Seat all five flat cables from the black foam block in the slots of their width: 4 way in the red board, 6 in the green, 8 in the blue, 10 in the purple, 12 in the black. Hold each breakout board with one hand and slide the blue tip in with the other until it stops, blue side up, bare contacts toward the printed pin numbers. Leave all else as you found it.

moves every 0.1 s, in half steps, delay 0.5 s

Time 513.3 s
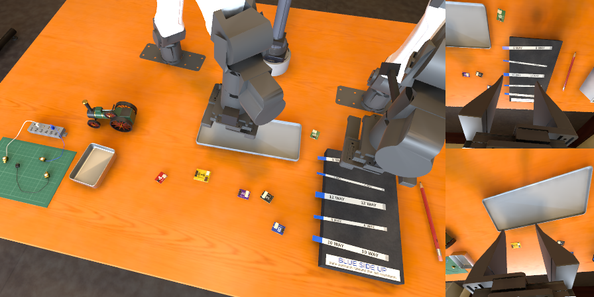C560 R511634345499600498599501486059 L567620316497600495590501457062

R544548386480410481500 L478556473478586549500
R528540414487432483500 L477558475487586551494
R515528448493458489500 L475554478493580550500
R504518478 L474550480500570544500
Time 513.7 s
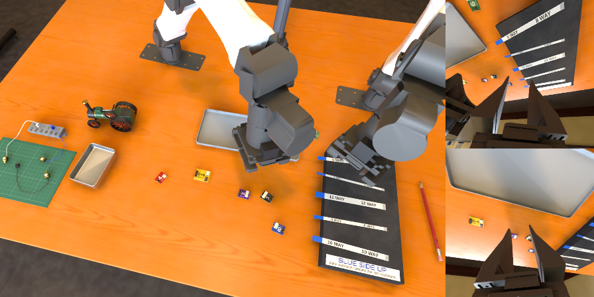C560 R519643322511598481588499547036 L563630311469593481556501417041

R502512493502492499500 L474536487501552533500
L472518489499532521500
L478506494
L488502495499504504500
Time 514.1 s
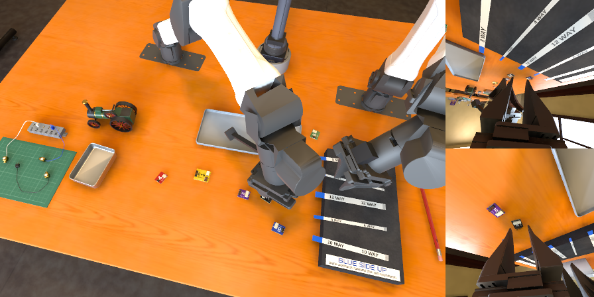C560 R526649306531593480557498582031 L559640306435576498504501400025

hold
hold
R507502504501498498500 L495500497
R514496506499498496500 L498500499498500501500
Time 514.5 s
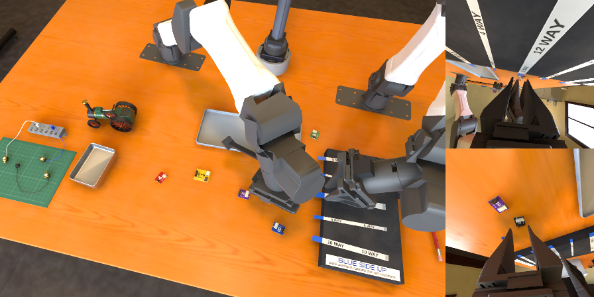C560 R527649305532593480554499584031 L554645305427566515479500402025

R511504503496498495500 L498500499
R512512505
R512506505
R513492501
R513492501
hold
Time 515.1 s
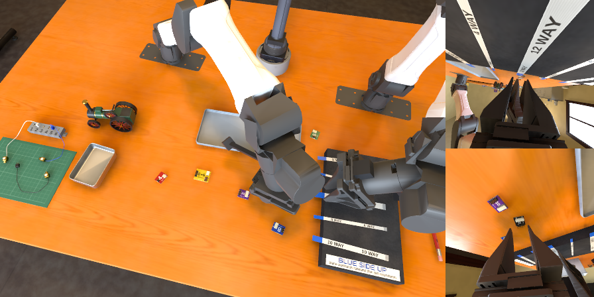C560 R528650305533592480554499584031 L554645304427566515480499402025

hold
R513492501496498495493
hold
R513494501497498497493
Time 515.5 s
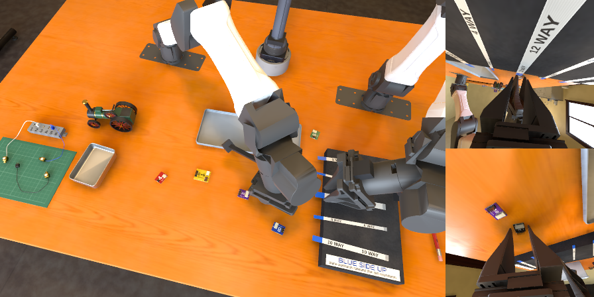C560 R528653306533592480554499584031 L554645304427566515480499402025

R513494501497500497493
R511492501497500497493
hold
R509494502499498498493
hold
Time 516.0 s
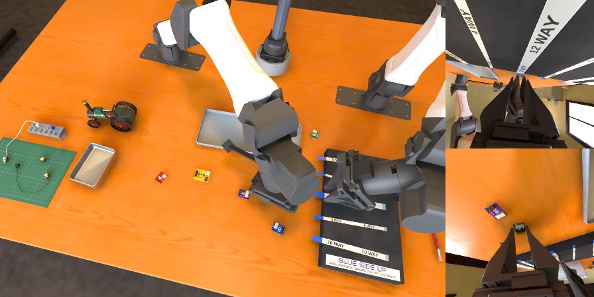C560 R528653305533592480554499584020 L554645304427566515480499402025

R509492502
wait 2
R509476502497498497500
R505460503497502497500
R484454511498518499500
R458452522498538499500
R432462548498564501500
R410474564500588500500
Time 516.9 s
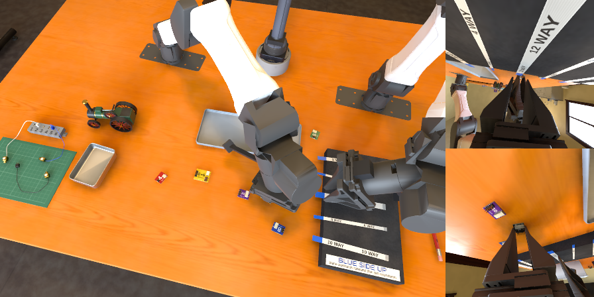C560 R528653305534592479554499584019 L554645304427566515480499402025

R395488578502602499500
R390498584502606499500
R389502588502608499500
R392502592504608499500
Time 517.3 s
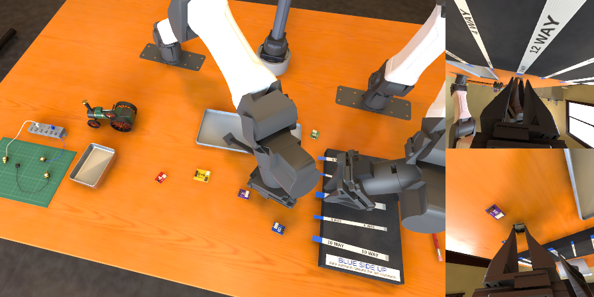C560 R524649309530592476566499575019 L554645304427566515480499402025

R393500594503608497500
R395500593503606497500
R400504590501596498500
R415512577502582499500
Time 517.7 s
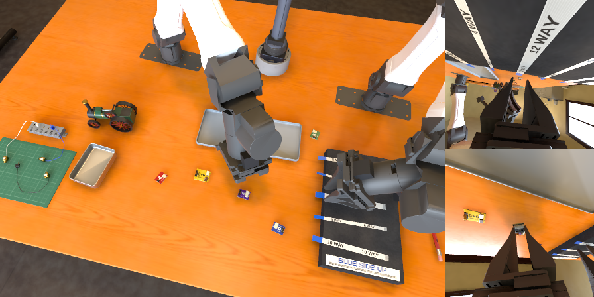C560 R505647323509593465598498521019 L554645304427566515480499402025

R444528553502556499500
R469538529504530501500
R485536512502512501500
R490526503
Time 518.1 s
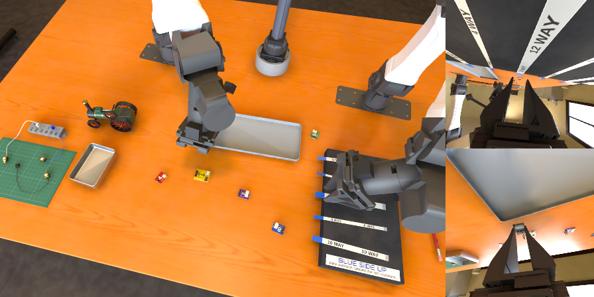C560 R486648340488594469589497454019 L554645304427566515480499402025

R492520502
hold
hold
R492514502501504502512
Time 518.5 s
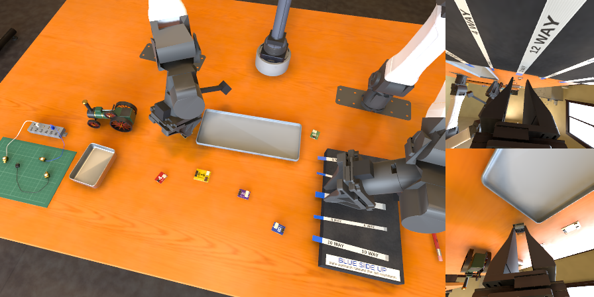C560 R477653349480595476571497429019 L554645304427566515480499402025

hold
R490516509
hold
R491512506506502500500
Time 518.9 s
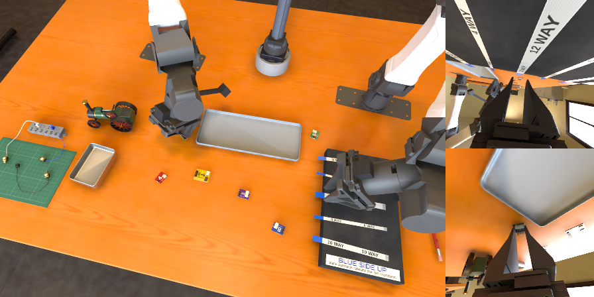C560 R477654349480595476570497429019 L554645304427566515480499402025

R493506506512500492500
R495500505522498482500
R495498504530498473500
R496496501536498463500
R499492496536498459500
R499490496538498456500
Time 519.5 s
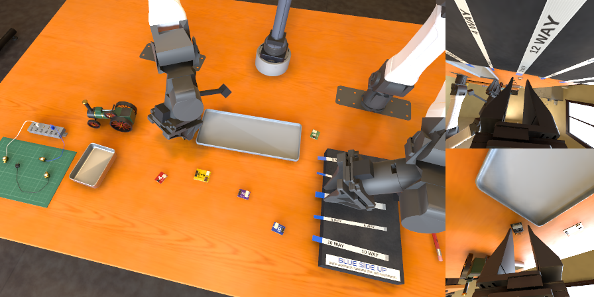C560 R477654348481595475570495429031 L554645304427566515480499402025

R499490496538498456500
R498492499540500456500
R497492497538500458500
R497492497533500462500
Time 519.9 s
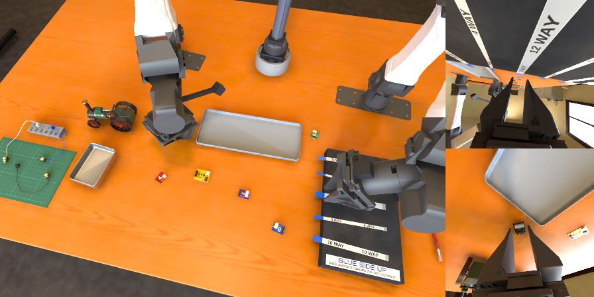C560 R477654349500600493570495429031 L554645304427566515480499402025

R499494496525502470500
R499496498516502481500
hold
R499500498505500495500
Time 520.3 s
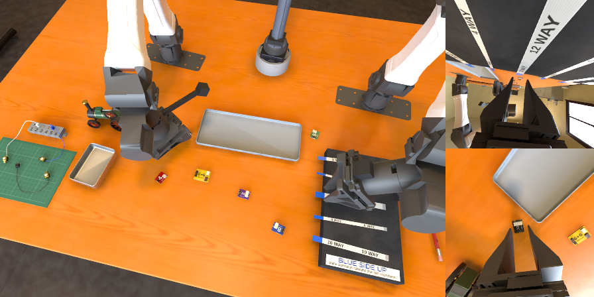C560 R477652348526595517569494428031 L554645304427566515480499402025

hold
hold
R500502500 L495510505502500501500
R499504502 L494520508504500501500
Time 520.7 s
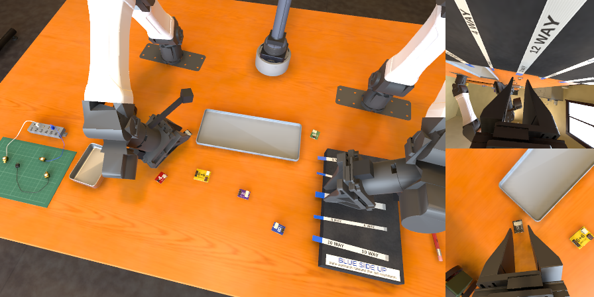C560 R476651348540587530568493427031 L554645304427566515480499402025

R498508509505500496500 L491526511507502502500
R498514515509500495500 L491526511
R497522513 L492520510
R498526509505500495500 L494514510
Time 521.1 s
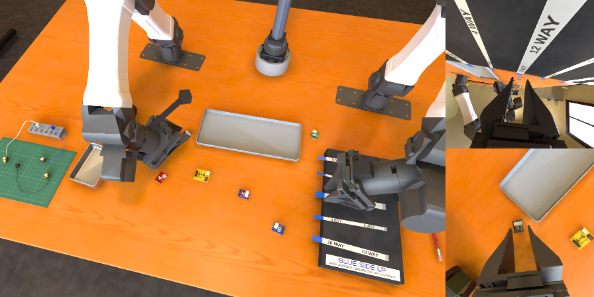C560 R476651348541586530568494427031 L554645304427566515480499402025

R499524504
R501520504
R501520504
hold
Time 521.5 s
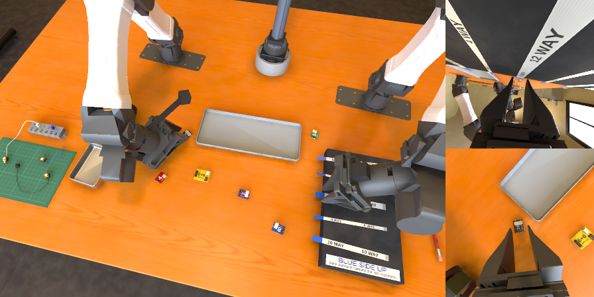C560 R476652349541585532568495427031 L553648305426566516479500402025

hold
R501520504502500499493 L499504504502500499493
L498500501500500500500
R499520502502500499493 L498500501500500500493
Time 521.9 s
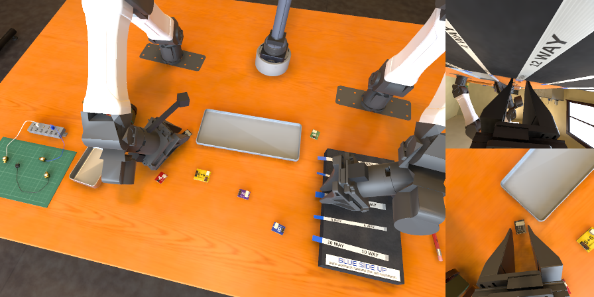C560 R476654349542584533568494427031 L553648305426565516479500402025

L498500501
R499520502502498499493 L498500501500500500495
hold
R501520502502500499493
hold
R499520502
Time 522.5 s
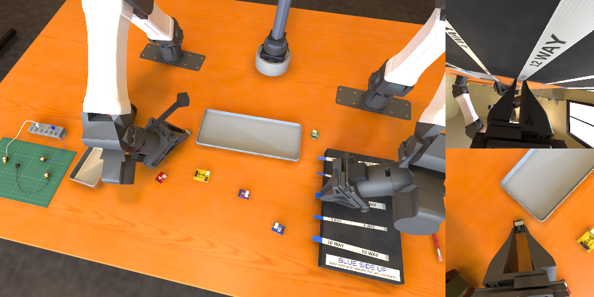C560 R476654349543584533568494427020 L553648305426565516479500402013

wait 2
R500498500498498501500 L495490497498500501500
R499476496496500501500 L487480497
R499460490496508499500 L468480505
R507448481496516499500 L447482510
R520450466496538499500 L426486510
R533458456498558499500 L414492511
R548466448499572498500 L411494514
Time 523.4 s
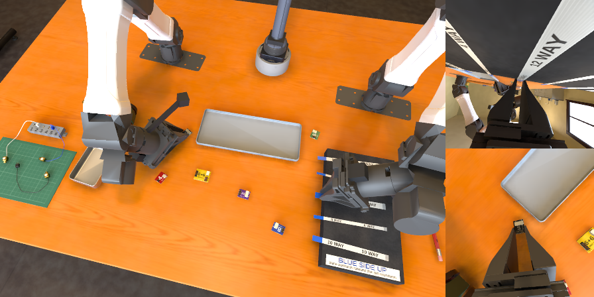C560 R476653350543584533568494427019 L553648305426565516479500402012

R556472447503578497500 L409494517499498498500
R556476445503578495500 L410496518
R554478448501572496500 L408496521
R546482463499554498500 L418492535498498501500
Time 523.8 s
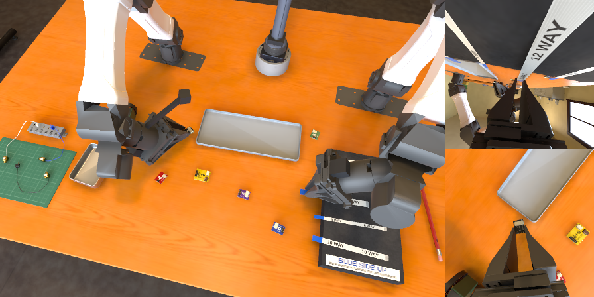C560 R479646345548584524552494415020 L540646307426565516479499402012

R535486478499534498500 L428488549499496502500
R526490491 L435488559499494502500
R518494497 L442488568501494502500
R513494501498500501500 L446488567501494502500
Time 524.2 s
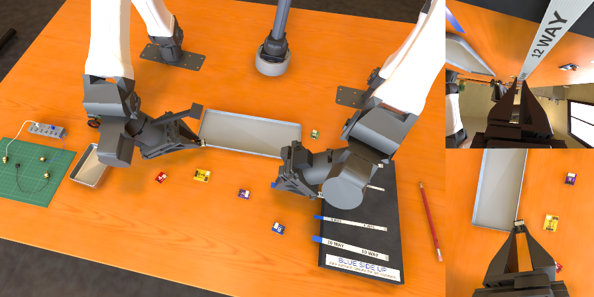C560 R489643335555584500505496400019 L524645311426565516479500402012

L446486560499494504500
R504494501 L451492542499494502500
L459498526
L472502512
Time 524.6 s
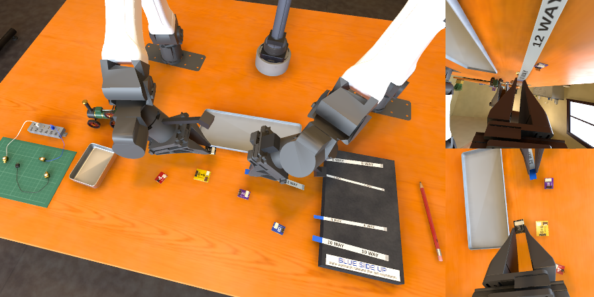C560 R493642332555583492490497401019 L512644321425565514482501402012

L478502502
hold
hold
L491498498
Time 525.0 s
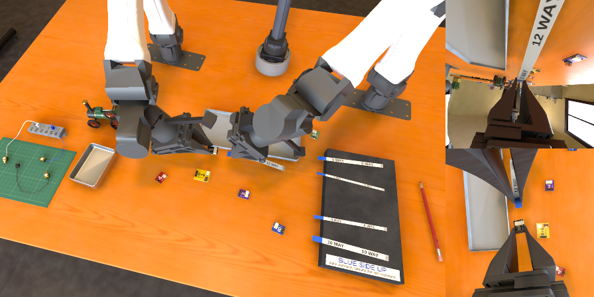C560 R494642332555583492491497400019 L503643330424564512485501401012

hold
hold
R500496500 L496496499499498502500
R500498500500500500500 L499492502497494503500
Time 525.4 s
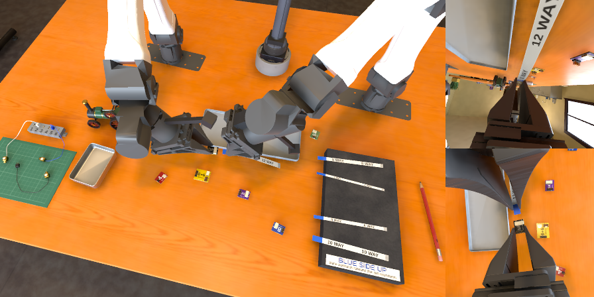C560 R494642332555583492491497400019 L502643331424564512485501401012

L499492504495492504500
L498490507493490504500
L488492501495492504500
L479494499495494504500
L479496498
L481498499499498502500
hold
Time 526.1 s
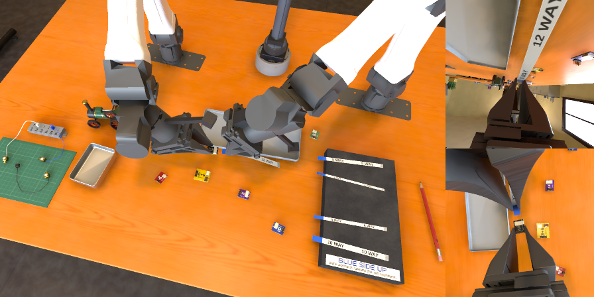C560 R494642332555583492491497400019 L501643331423564508489499401012

L489500497
hold
hold
L499506496500500500500
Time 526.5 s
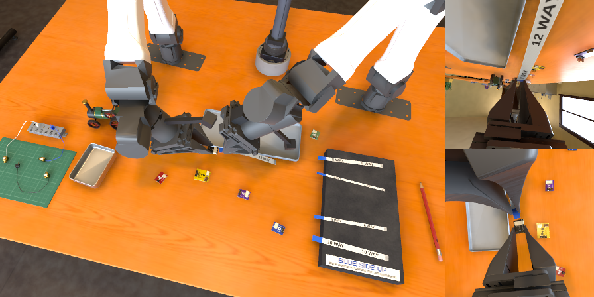C560 R494642332555583492491497400019 L499642331422563505491497400012

L505512495500502500500
L503516497501504502500
L501516498501506502500
L503518497501504502500
L500514500
L492508502
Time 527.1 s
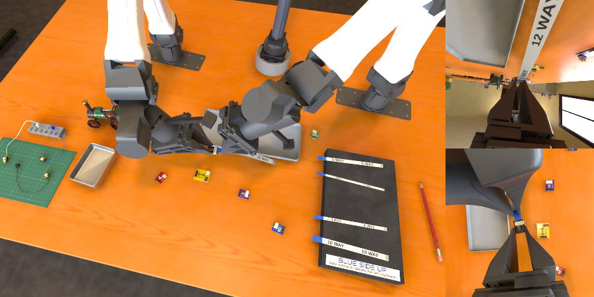C560 R494642332555583492491497400019 L499642331422563505491497400012

R502496499499500498500 L486500504501500502500
L484486502497500505500
L482478503496502507500
R504496501 L487480506
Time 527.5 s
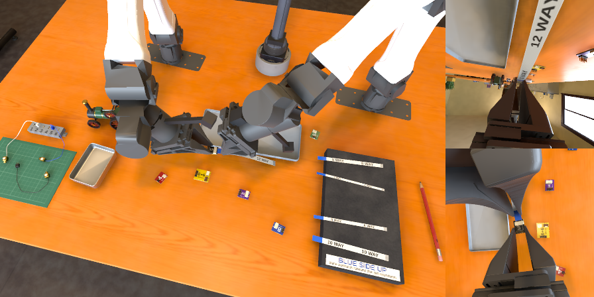C560 R494642332555583492491497400019 L499643330421561507489496401012

L489484507498504507500
L491486506
hold
hold
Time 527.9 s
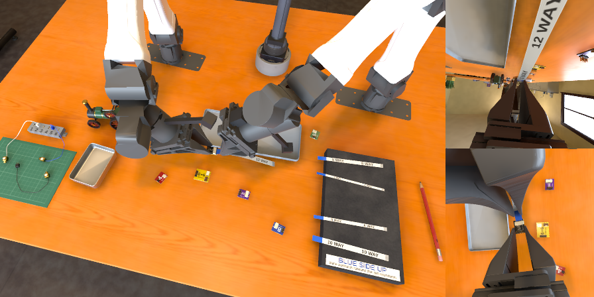C560 R493642332554584492490497401019 L498643331421561506489496401012

R511492501498498494500 L479480508496506509500
R517488502498498492500 L465474508496510516500
R525482501496496486500 L451458509494514522500
R538474502497492480500 L435440512489518530500
R551466505495490474500 L421422513488522539500
R562458506493488469500 L405402518486524547500
R572450507494484464500 L392382521482528555500
R584442510493482458500 L380364524480532562500
R589436513492480455500 L373352529477534568500
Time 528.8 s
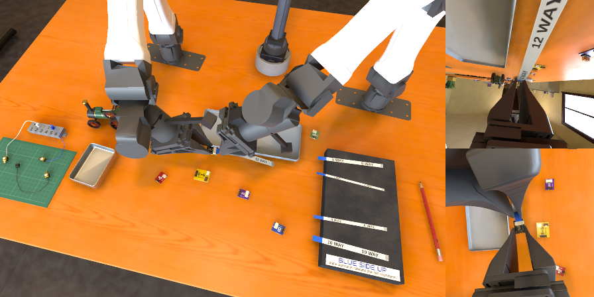C560 R494642332555583492491497400019 L497643331420560507487495401012

R595432513491480453500 L369342530476536571500
R595432513 L367340530476536573500
R595432513
R595432515491478451500
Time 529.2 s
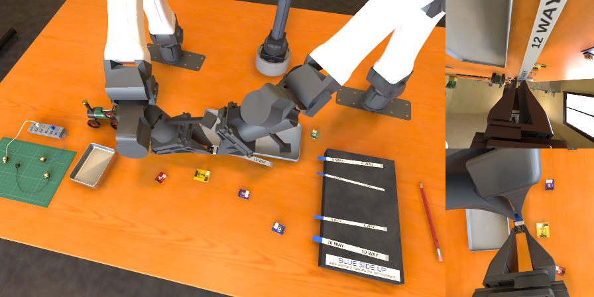C560 R495642332555583492491497400019 L496642332420559509486495401012

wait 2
R589438513492480457500 L376352526477530568500
R580446511493482460500 L385366519480526562500
R562458508493486469500 L405396516485520550500
R543472505496490478500 L428428511491514534500
R524484504497494488500 L454460506497506518500
R506494500499498496500 L480486503501500504500
R498500499500500500500 L494500502503498495500
R491504498499502502500 L504510501504496491500
R489504499499502504500 L506512500
L506510500
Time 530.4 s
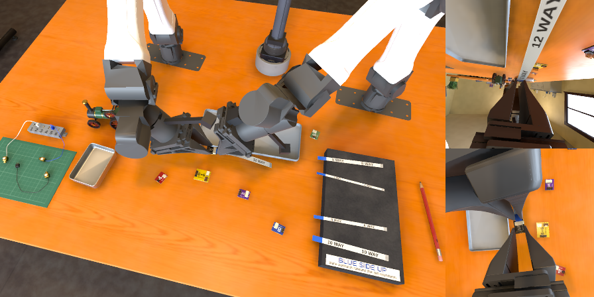C560 R494642332555583493491497400019 L496643332421560509486495401012

hold
hold
R500500500498500501500 L497504503501498498500
R506498498498498499500 L490496503501500502512
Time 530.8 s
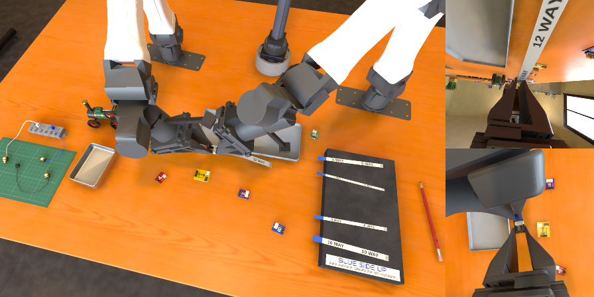C560 R493642332554584492490498401019 L497643331422562508487496401012

R504498499 L490494501
L490496501
hold
L494496502
L506492498
L521488494500500500500
R502512501501500498500 L530480496
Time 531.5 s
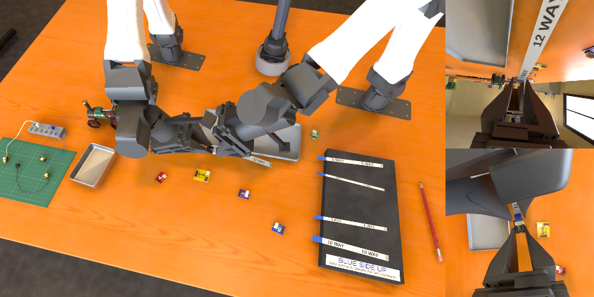C560 R494642332554584493490497400019 L496643331422562508487496401024

R503526503503500497500 L536474496
R507542504503500497500 L531474498
R509552502 L525482501
R507550502
R507542502501500498500 L511496503
R505530505
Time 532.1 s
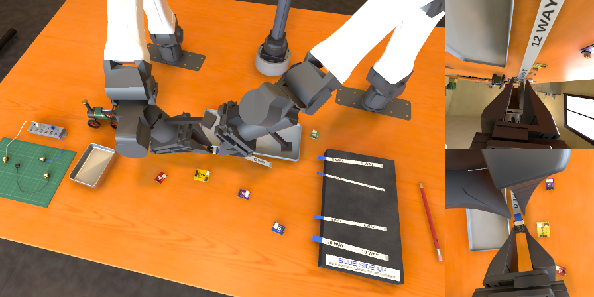C560 R493643332554584492490498401019 L499641330422562508487496401024

R505522505
L507496502
R506514507
hold
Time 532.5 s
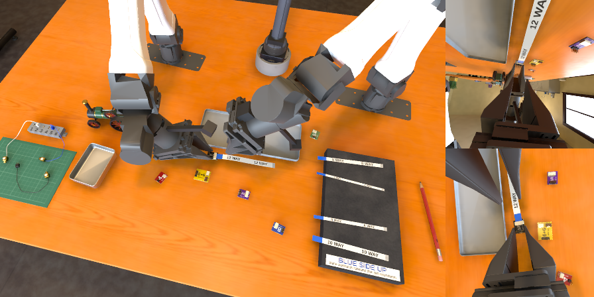C560 R494651332555583493490498401019 L502638330422562507487496401024

hold
R505514509506500498512
hold
hold
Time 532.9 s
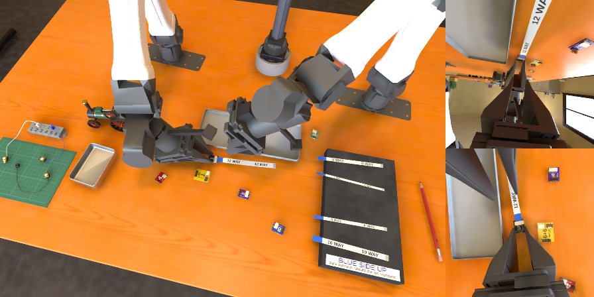C560 R494652331555583491490496401019 L502638330422562507487496401024

R505514505
R505502503502500499500 L518496499
R503480497498500499500 L540498493500504500500
R495470491497496503500 L573504486502506499497
R482470488498488509500 L609508481501510498500
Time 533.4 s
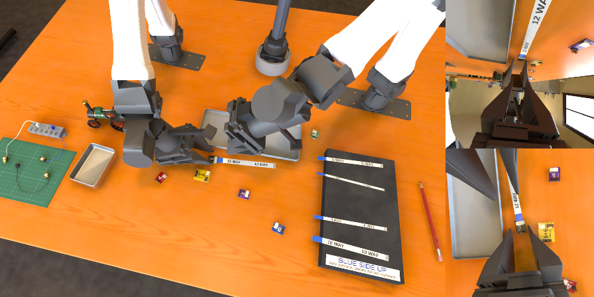C560 R494652332555583492490497401031 L502638330422562507487496401024

R463476477497468519500 L632510476503512497500
R437490467496442530500 L645510475503514497500
R419506462493420541500 L645512471503514497497
R414518466487408545500 L645512469503512497500
R413520464481404545500 L633510470506512498500
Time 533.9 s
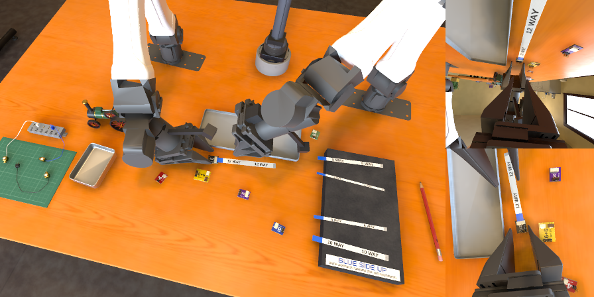C560 R493651332554584493491498400031 L511639328422562509486496401021

R409520456474404542500 L613506473504510501500
R416512457472416535500 L577508479502508501500
R429500468474436526500 L545516492502504499500
R453492480481460515500 L518516499504502499500
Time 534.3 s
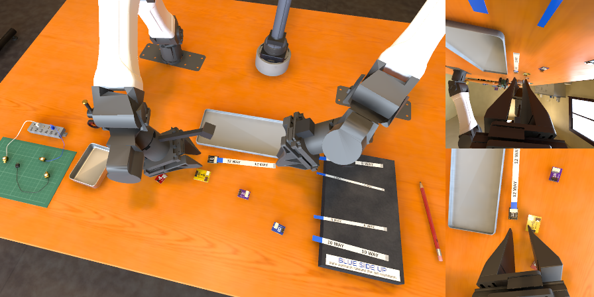C560 R483648325536593506531494405031 L537642321425565515478497403018

R474492487488480509500
hold
hold
R491490496496500501500
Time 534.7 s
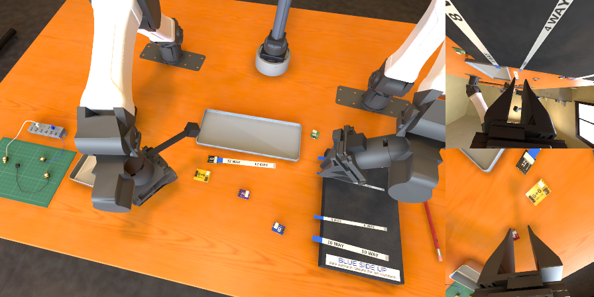C560 R467650318509600502578494438031 L557645317428566521472500404018

L500502500500500500500
R491492498 L498498499
R492494502 L497498497499500502500
R491498505497500503500 L499498496
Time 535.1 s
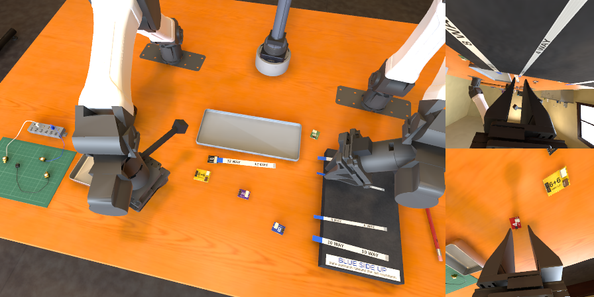C560 R464650316504600498586496450031 L558646317428566521472500404018

R489510507
R488526508501500504500
R489530507
R492522502501498502500
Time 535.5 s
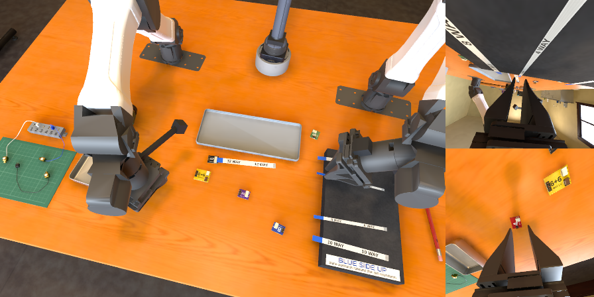C560 R463651316504600498586495449031 L558646317428566521472500404018

R494518502
hold
R492518502
hold
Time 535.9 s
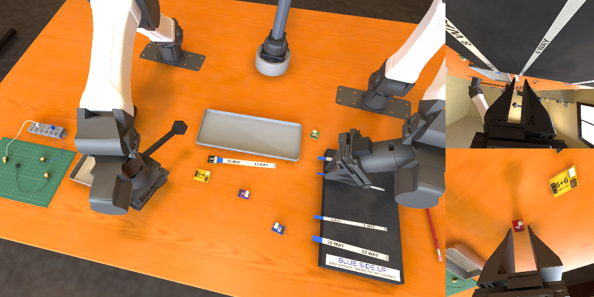C560 R462654318504600499586496449031 L558646317428566521472500404018

hold
R494518502501500502493
hold
R492518502502500501493
hold
R492518502502500501493
hold
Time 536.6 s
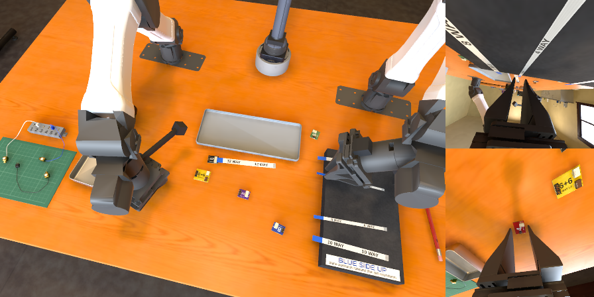C560 R462655318504600499586496449031 L558646317428566521472500404018

R494518502502500501493
hold
hold
hold
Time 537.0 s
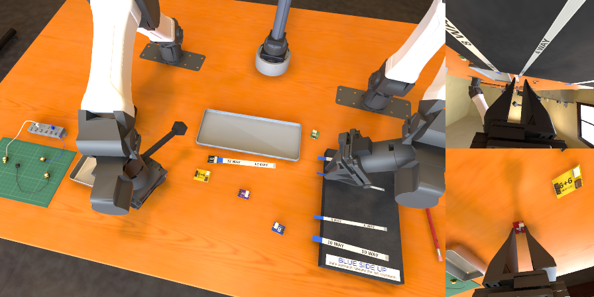C560 R462655318504600498586496449020 L558646317428566521472500404018

R494494500499500502500
R498472499496502501500
R515460508498512499500
R537454521499528498500
R562458537497552497500
R581468554497570497500
R583486560499574496500
R566504552501564496500 L498498499
